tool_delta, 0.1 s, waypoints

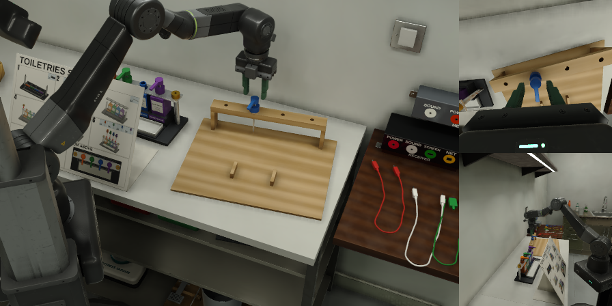R 85 1083 1453, 1 100 0, 91 -1 -42, 45. Base. Camera 2095, 1 67 74, 100 -1 0

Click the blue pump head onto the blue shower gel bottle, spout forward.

R499500516499500499500 B500500500
